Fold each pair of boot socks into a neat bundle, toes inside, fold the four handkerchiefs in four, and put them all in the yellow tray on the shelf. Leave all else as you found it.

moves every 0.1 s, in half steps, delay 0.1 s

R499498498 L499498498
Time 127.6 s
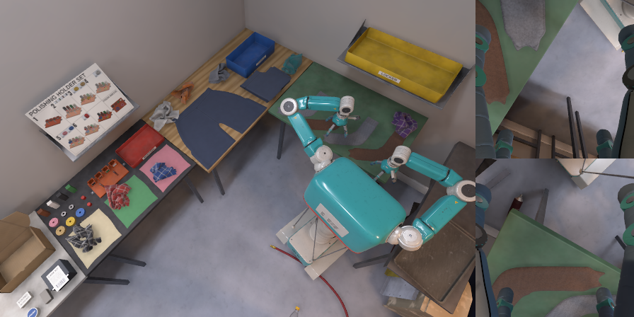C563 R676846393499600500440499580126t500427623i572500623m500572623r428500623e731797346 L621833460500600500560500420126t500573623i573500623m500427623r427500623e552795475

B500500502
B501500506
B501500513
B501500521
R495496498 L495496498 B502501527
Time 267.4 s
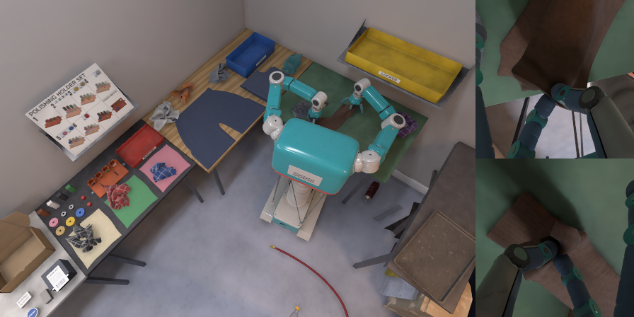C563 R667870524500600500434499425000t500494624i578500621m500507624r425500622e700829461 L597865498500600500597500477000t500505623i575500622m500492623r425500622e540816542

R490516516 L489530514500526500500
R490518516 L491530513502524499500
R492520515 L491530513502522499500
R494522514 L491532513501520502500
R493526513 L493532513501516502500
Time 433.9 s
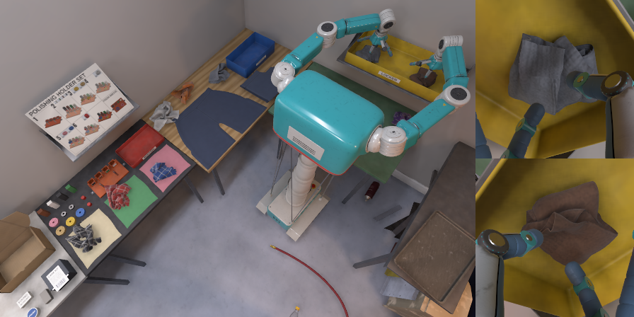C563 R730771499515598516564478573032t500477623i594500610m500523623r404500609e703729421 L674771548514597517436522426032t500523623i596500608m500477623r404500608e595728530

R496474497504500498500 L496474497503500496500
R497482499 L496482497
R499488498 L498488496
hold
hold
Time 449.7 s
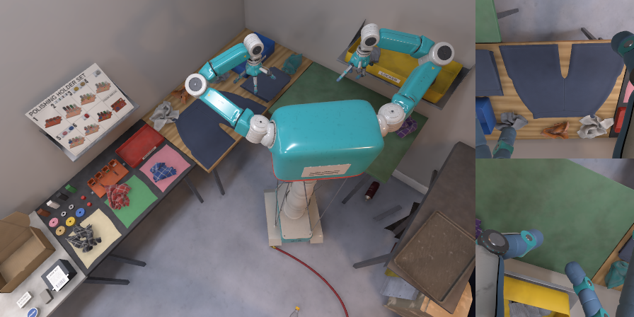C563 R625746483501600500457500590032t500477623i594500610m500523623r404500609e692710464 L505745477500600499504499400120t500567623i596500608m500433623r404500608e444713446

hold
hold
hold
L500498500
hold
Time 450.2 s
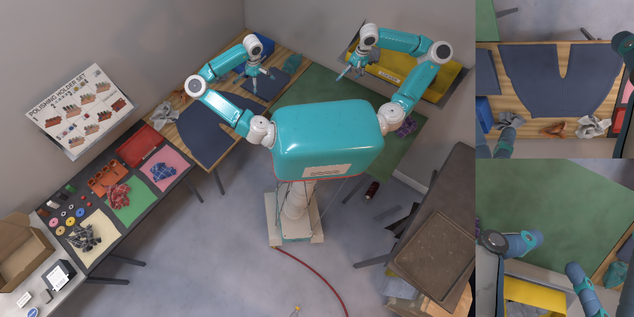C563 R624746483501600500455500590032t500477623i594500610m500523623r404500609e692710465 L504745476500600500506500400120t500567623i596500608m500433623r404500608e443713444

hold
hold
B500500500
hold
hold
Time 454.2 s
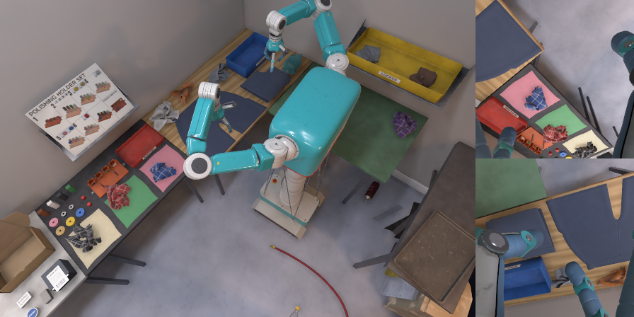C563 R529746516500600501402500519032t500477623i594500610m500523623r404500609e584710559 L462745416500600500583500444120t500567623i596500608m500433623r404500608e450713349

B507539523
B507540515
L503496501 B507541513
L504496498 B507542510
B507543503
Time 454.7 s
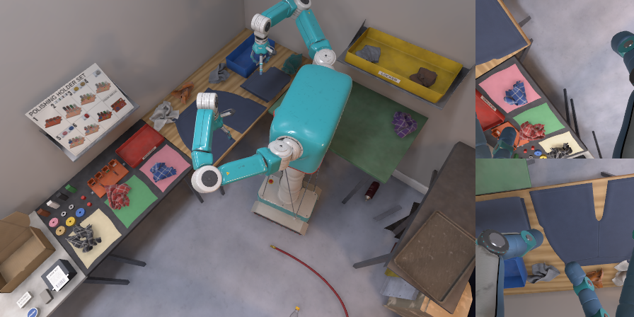C563 R514746514500600501400500506032t500477623i594500610m500523623r404500609e563710563 L461745406501600500589499455120t500567623i596500608m500433623r404500608e458713337

B506543500
B506544503
B507544513
B509544521
B512545521
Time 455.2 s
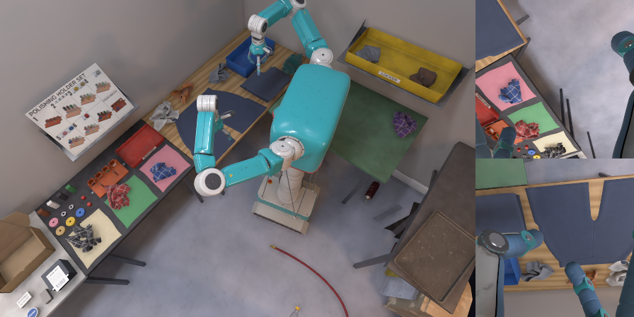C563 R509746512500600501400500501032t500477623i594500610m500523623r404500609e555710564 L462744402500600500591500460120t500567623i596500608m500433623r404500608e462713333

B513545523
B514546529
B516547534
B517548539
R496498497 B518550546
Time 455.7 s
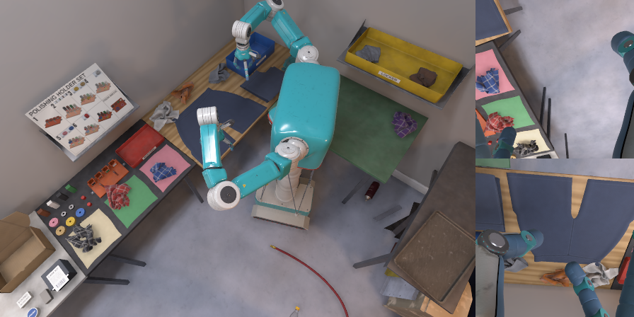C563 R491746505500600501401500484032t500477623i594500610m500523623r404500609e527710564 L462744388500600500597500476120t500567623i596500608m500433623r404500608e474713320

B519551552
B520552556
L502498499 B520554558
B520556560
B521558561
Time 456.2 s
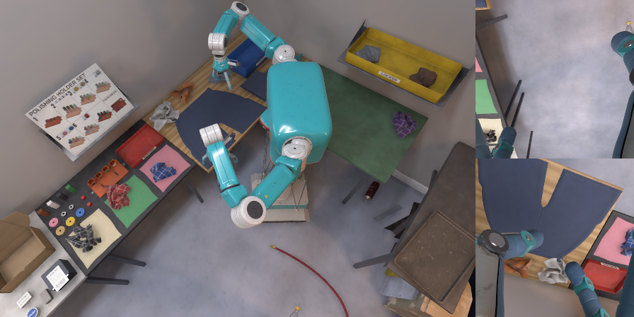C563 R463746488500600501409500459032t500477623i594500610m500523623r404500609e483710555 L467745368500600500600500502120t500567623i596500608m500433623r404500608e496713306

B521560562
R499498498 L499498498 B520562562
B519564561
B519566557
B518568553
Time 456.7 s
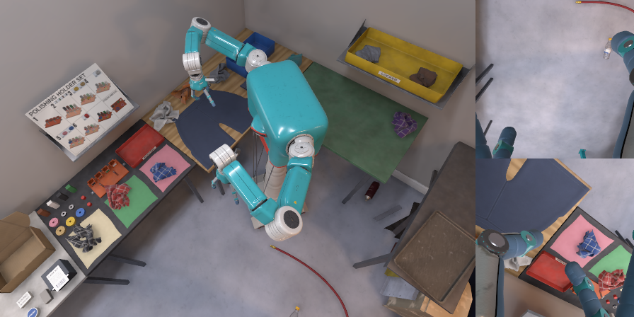C563 R438746460500600500426500433032t500477623i594500610m500523623r404500609e437710530 L478745347500600500595500532120t500567623i596500608m500433623r404500608e524713297

B517570550
B515572545
B513574539
B511576532
B510578525
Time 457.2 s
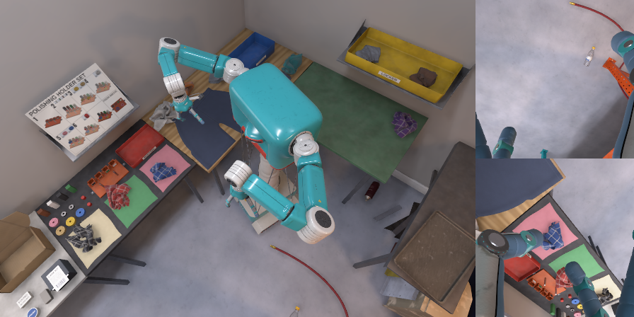C563 R424746434500600500443500418032t500477623i594500610m500523623r404500609e404710499 L489745333500600500585500553120t500567623i596500608m500433623r404500608e548713296

L500498500 B508579518
B506580511
R502498504 B503582503
L502496504 B501583494
hold
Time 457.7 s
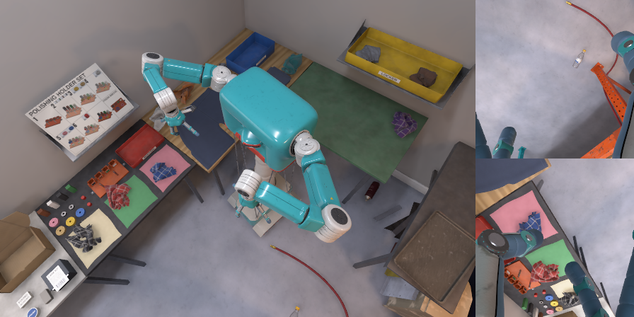C563 R417746415500600500457500410032t500477623i594500610m500523623r404500609e389710479 L497745325500600500575499566120t500567623i596500608m500433623r404500608e560713297

B500584480
B504584484
B511583487
B518583483
L492502493 B525582482
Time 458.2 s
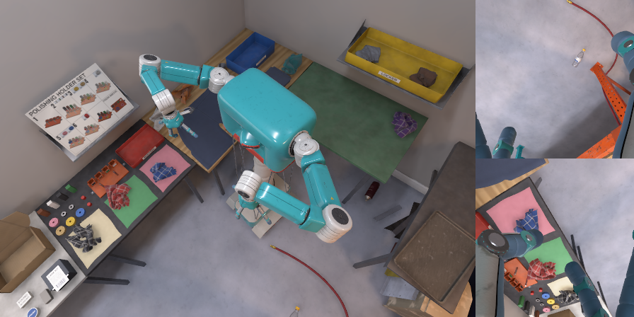C563 R415746412499600500458499409032t500477623i594500610m500523623r404500609e385710475 L496744323500600500574500567120t500567623i596500608m500433623r404500608e557713294

B531581482
B537581482
B543580482
B549580483
B554579484
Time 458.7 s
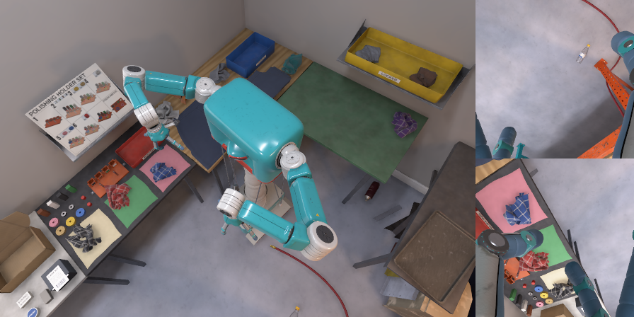C563 R399746396499600500459500409032t500477623i594500610m500523623r404500609e369710459 L481745308500600500573500568120t500567623i596500608m500433623r404500608e544713281

B558578484
B561577484
B564576485
B567575485
B569575485
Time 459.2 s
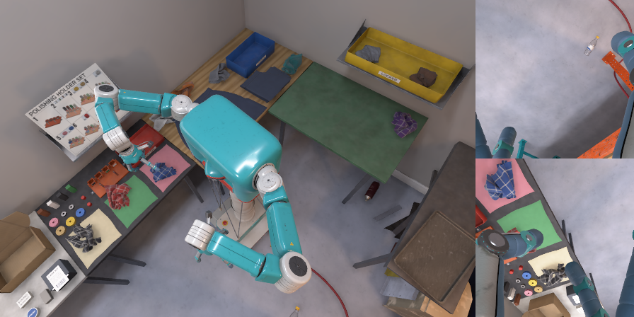C563 R374746371499600500461500408032t500477623i594500610m500523623r404500609e343710434 L458745285500600500572500569120t500567623i596500608m500433623r404500608e522713259

B570574485
B570573485
B570572485
B569571485
B566570485
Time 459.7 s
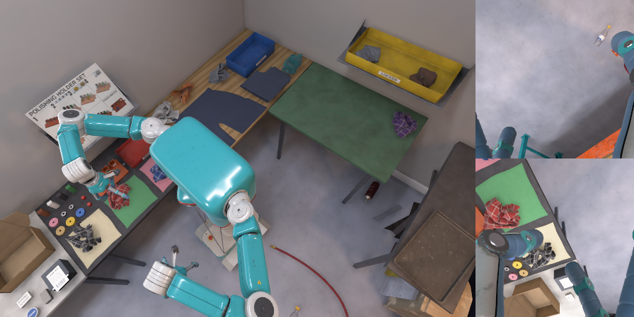C563 R346746341499600500464500407032t500477623i594500610m500523623r404500609e314710403 L432745257500600500570499571120t500567623i596500608m500433623r404500608e496713233

B563570485
B561569484
B557568483
L502496504 B553568483
B547567483
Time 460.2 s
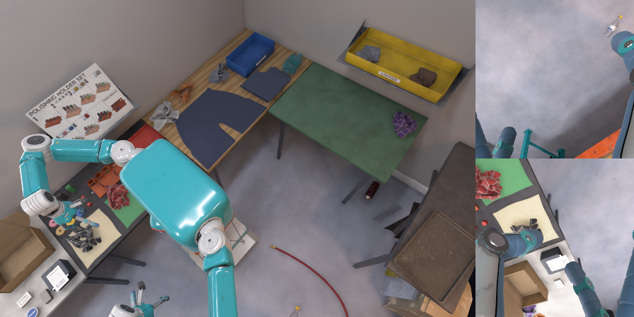C563 R321746313499600500466500406032t500477623i594500610m500523623r404500609e288710374 L409745231500600500569499573120t500567623i596500608m500433623r404500608e474713209

B542567482
B536566481
B530566480
B524566480
R503496505 B517565479
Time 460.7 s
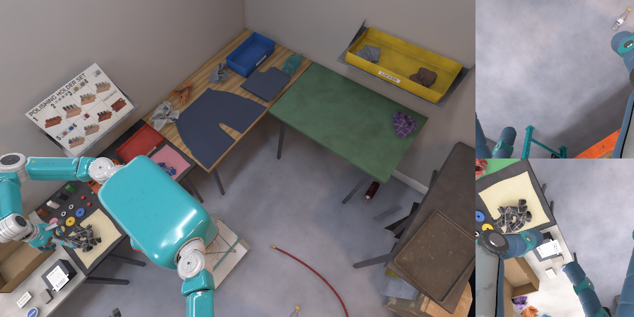C563 R307746296499600500467500406032t500477623i594500610m500523623r404500609e271710356 L396745215500600501567499574120t500567623i596500608m500433623r404500608e460713193

B510565478
hold
B500566474
B498564485
B497561502
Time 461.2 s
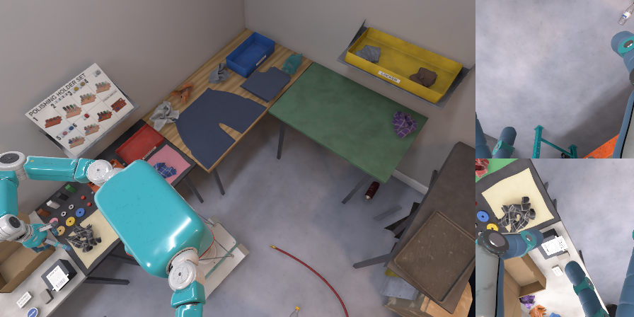C563 R301746297499600500461500408032t500477623i594500610m500523623r404500609e271710360 L385745211500600501573499569120t500567623i596500608m500433623r404500608e448713185

B499562486
B501562467
B501562447
R500498509 L497496508 B500562431
B498559437
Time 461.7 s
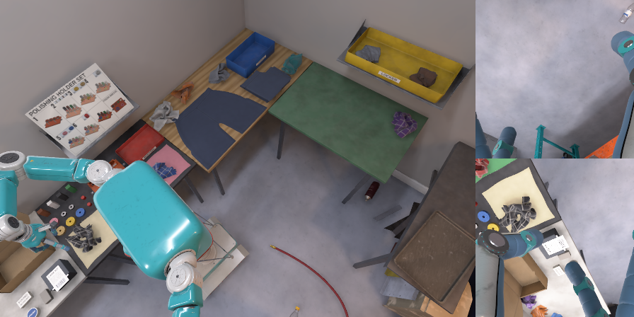C563 R300746298499600501458500409032t500477623i594500610m500523623r404500609e272710363 L380745209500600501575500567120t500567623i596500608m500433623r404500608e443713182

R501498502 B497554457
B499552452
B501552428
R498498505 B502550410
B500547411
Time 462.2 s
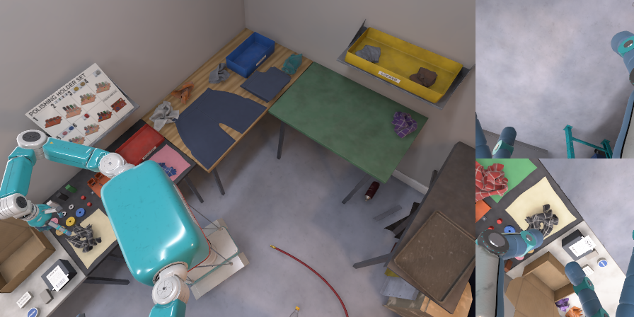C563 R300746316499600501440500420032t500477623i594500610m500523623r404500609e285710386 L361745213500600501586500550120t500567623i596500608m500433623r404500608e416713174

B500544421
B501540428
L502498495 B503537423
B504535404
R496500509 B505534398
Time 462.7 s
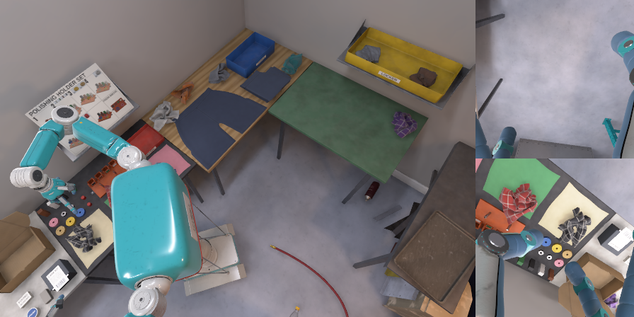C563 R306746341499600501421500439032t500477623i594500610m500523623r404500609e310710412 L336745225500600500597500524120t500567623i596500608m500433623r404500608e377713172

B505531402
B505527408
B506524408
B507521409
B508520407
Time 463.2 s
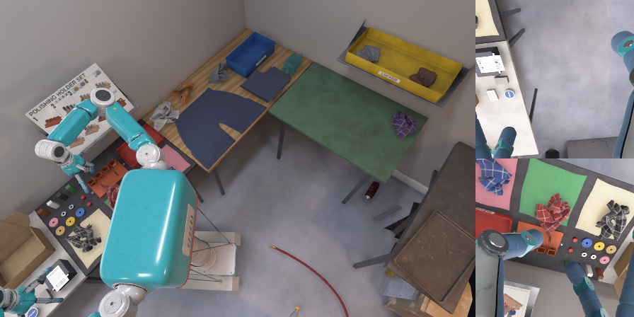C563 R318746365500600501406500465032t500477623i594500610m500523623r404500609e345710432 L312745245500600500600500495120t500567623i596500608m500433623r404500608e333713183

L501498502 B508517409
B508514415
B508512420
B509509425
B509508429
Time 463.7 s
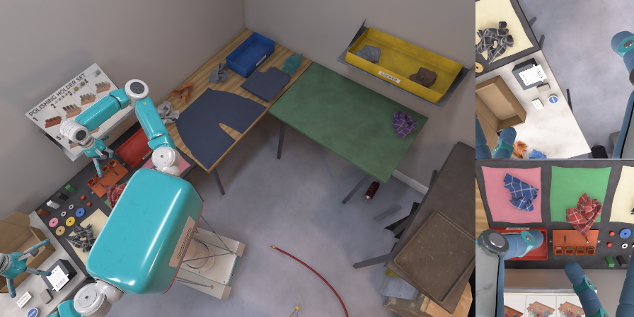C563 R335746384500600501400500494032t500477623i594500610m500523623r404500609e381710440 L295745271500600500594500467120t500567623i596500608m500433623r404500608e297713205

B509506434
B509504441
R500498500 B509502448
B508501453
B506500460
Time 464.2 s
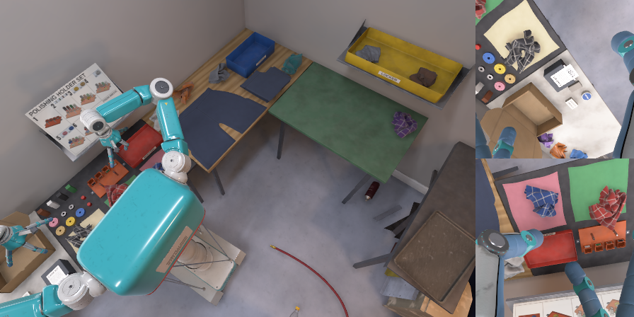C563 R352746396500600501402500517032t500477623i594500610m500523623r404500609e406711440 L286745295500600500584500445120t500567623i596500608m500433623r404500608e275713228

R499498498 L501498497 B505498468
B504497477
B502496484
L503498496 B501495492
hold
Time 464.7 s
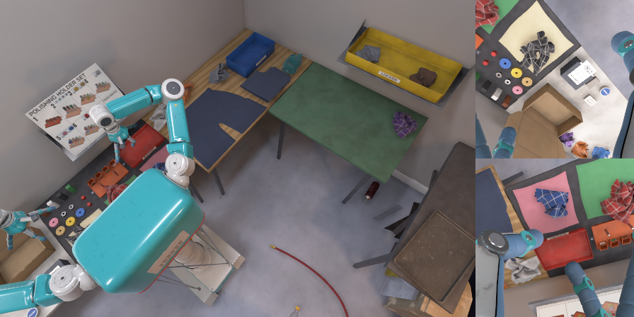C563 R358746400500600501404500528032t500477623i594500610m500523623r404500609e418711437 L283745307501600500577499437120t500567623i596500608m500433623r404500608e265713240

R503496496 L504496496
hold
hold
L500498500 B500500500
L501498497500498500500
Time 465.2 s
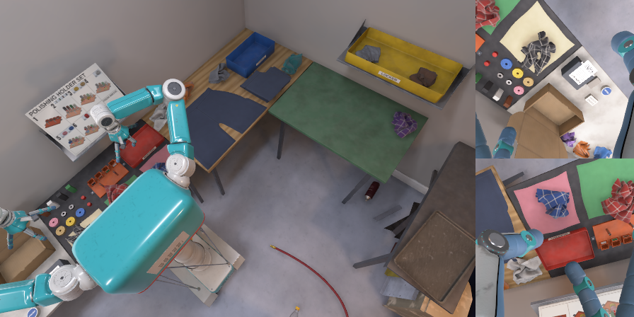C563 R359746400500600501404500528032t500477623i594500610m500523623r404500609e418711437 L283745307500600500577500436120t500567623i596500608m500433623r404500608e264713241

L501496493498494501500
L498496487497486504500
L495496485496480504500
L491496482494474505500
L489496479493470508500e510482484
